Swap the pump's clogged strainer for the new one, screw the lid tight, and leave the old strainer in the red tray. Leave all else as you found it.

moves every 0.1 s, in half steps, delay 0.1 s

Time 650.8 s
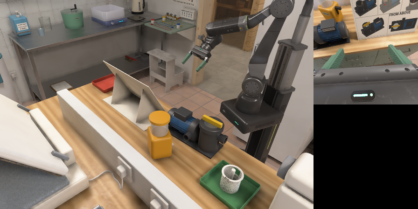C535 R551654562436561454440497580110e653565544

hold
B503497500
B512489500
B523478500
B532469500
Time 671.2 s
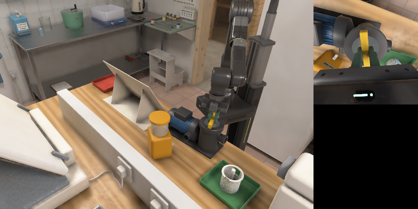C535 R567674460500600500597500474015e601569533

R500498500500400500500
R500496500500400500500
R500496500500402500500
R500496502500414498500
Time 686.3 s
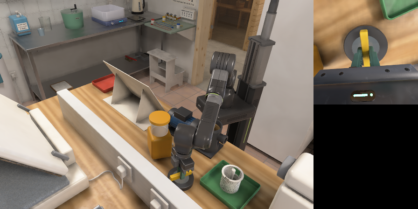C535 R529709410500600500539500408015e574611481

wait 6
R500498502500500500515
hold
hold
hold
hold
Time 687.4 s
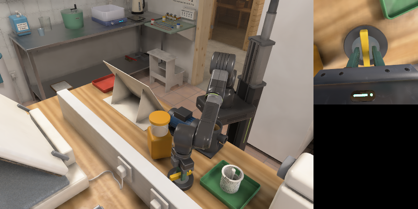C535 R529709410500600500539500408030e574611481

hold
R502494502
R502480504
R502458504
R505424506500502500500
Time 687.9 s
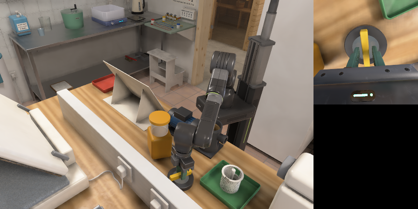C535 R529705411500600500539500408030e575609483

R507396509498508500500
R512382521494518501500
R519386536490530499500
R531402555486544497500
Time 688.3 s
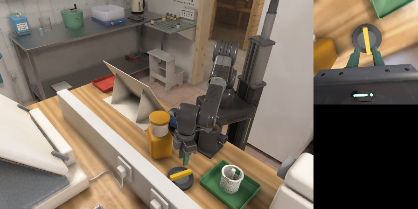C535 R531681415500600495526495404030e579596493

R540424569482558496500
R547452574479564492500
R547474574479566488500
R545490574479566486500
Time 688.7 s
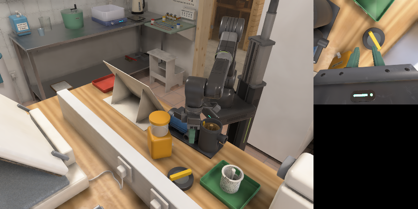C535 R541670430500598480479480404030e588579514

R545494576478564484500
R545496578480564480500
R545496576480564478500
R545498576480562476500
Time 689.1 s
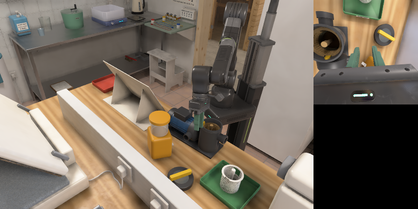C535 R551670446500593464434473430030e596569535

R545496576480560474500
R545496576479560470500
R545496576479558468500
R543496572479554468500
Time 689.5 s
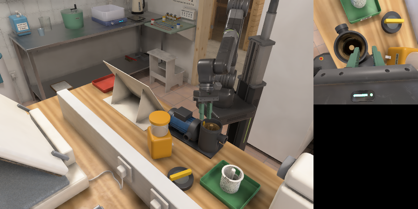C535 R561669462500586449406483472030e604565555

R538496567481548470500
R529498550488536475500
R517500531493522485500
R507500511
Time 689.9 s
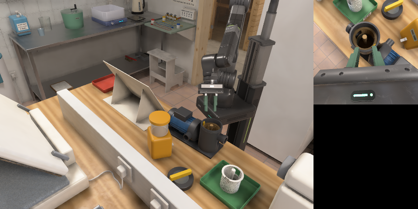C535 R567668473499580440400499501030e610564569

R502500504500502498500
hold
hold
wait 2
R498500498
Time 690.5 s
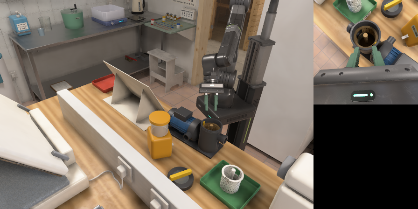C535 R568669474499580440400500502030e610564570

hold
hold
hold
R501506490
R500514476
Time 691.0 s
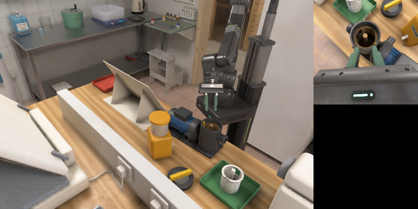C535 R568669473499580440400500502030e610564570

R500528456
R501540442
R499548444
R498550458
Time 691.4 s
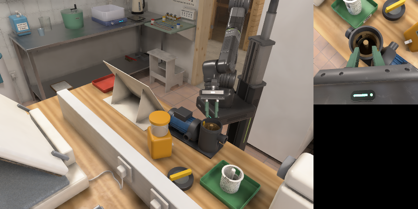C535 R568676463499580440400500502030e604565553

R500540476
R501528488
R500514498
hold
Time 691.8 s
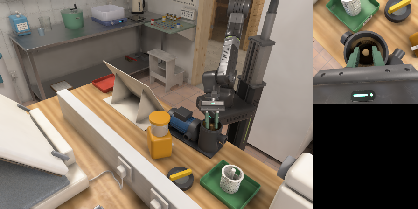C535 R567684458499580440400500501030e601566545

hold
hold
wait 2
R500498500500500500470
hold
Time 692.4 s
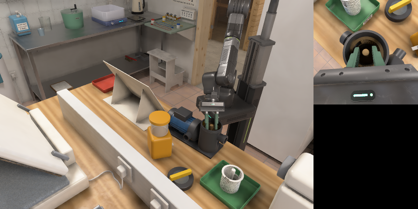C535 R567684458499580440400500502030e601566545

R500500502
hold
hold
hold
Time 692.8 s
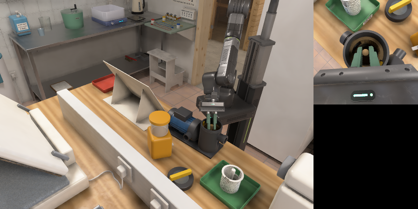C535 R568684458499580440400500502015e601566545

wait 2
R500490502
R500474502
R500444502
R500412502
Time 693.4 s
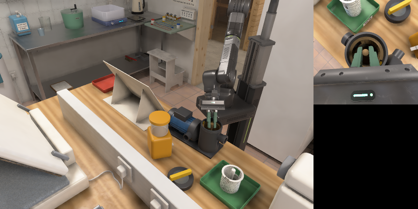C535 R568680458499580440400500501015e602566547

R500390502
R500380502
R491378509
R478382520500504500500
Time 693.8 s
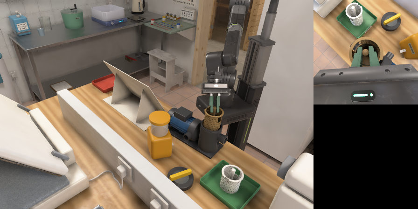C535 R567653459499580440400500502015e608564566

R459400540502508498500
R439422560502510498500
R424444573502512500500
R415464582504514500500
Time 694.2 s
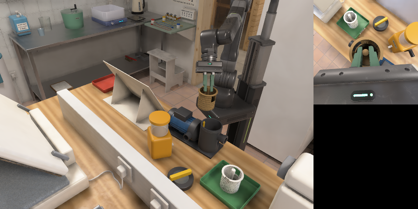C535 R555635471496581441400501509015e614565576

R412482586504516500500
R410494589504516500500
R410500589504516500500
R408504589504516500500
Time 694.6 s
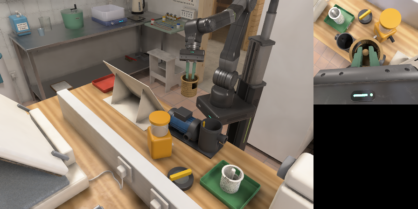C535 R536632490490582444402501520015e618565574

R408504589504516500500
R410504589504516500500
R410504589502516502500
R408504589502516502500
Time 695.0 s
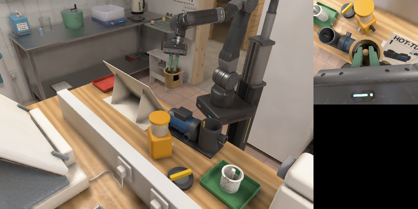C535 R519632507485583447405501530015e615565569

R408504591502516500500
R408504589502516500500
R410504589502516502500
R410504589502516502500
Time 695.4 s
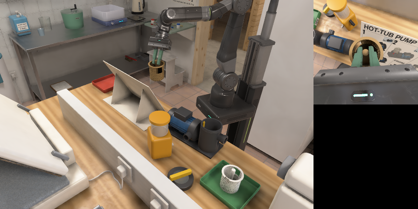C535 R497632529478584450409501542015e602564563

R410502589502518502500
R408502589500518502500
R410504589500516502500
R410504591500516502500
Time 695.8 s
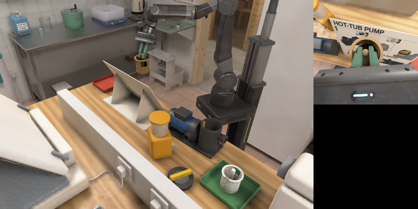C535 R477632549471584454415500553015e585567564

R410502589500516502500
R412500588500516502500
R412500588498516502500
R414500588498516502500
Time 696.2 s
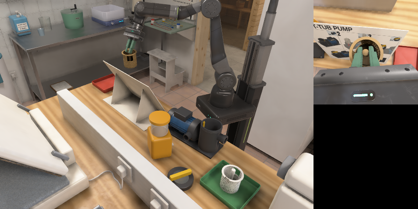C535 R457632569465583457422500563015e567572569

R414500586498516502500
R414500586498516504500
R414504586498516504500
R416510586498516504500
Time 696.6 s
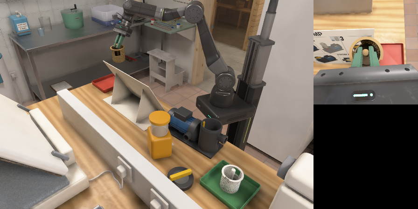C535 R438633588460582460430500571015e549582577

R419526582498516504500
R425548577498514502500
R434568566498512502500
R445588555498510504500
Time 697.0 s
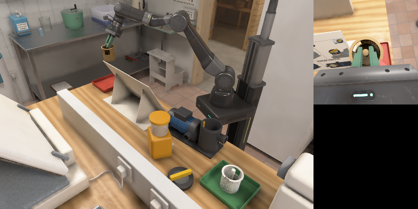C535 R421644606455581463438501578015e532598587

R459600540498508504500
R474610526498506502500
R485614515500504502500
R495614509
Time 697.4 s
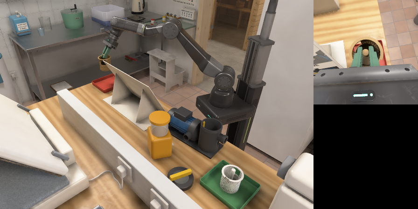C535 R413668613452580465441501581015e525608591

R500594502500502500500
R502564500
R504532498
hold
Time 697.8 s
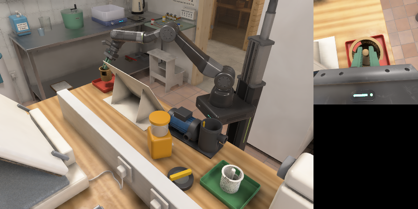C535 R413683613451580465442501582015e523612592

R504500498
hold
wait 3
R506494497
hold
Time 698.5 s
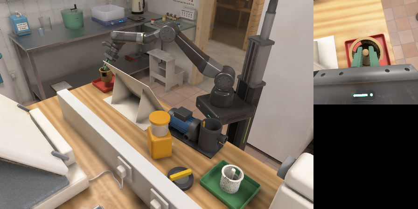C535 R413683613452580465442501582015e523611592

hold
hold
R504508500
R504518500
R504534502
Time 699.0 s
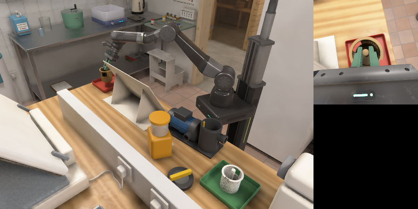C535 R414685613452580465442501582015e523612592

R506542503
R506534501
R504518500
R504508498
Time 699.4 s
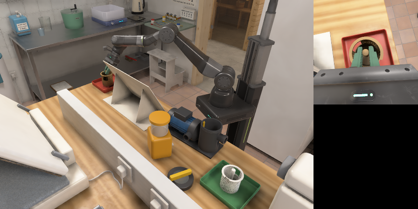C535 R414693614452580465442501582015e521614593

hold
hold
R502498498500500500516
hold
hold
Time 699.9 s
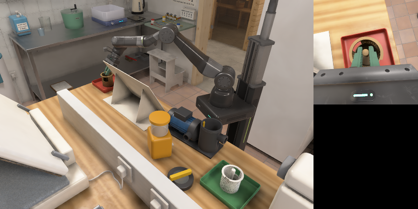C535 R414693614451580465442500582015e521614593

hold
hold
hold
R504490502
R509474505
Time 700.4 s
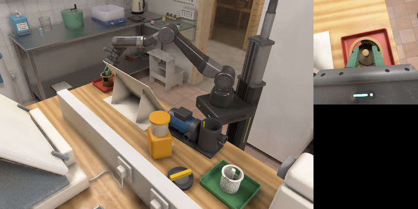C535 R414693614452580465442501582031e521614593

R513446507
R516414505
R523396492507490505500
R533396471515474511500
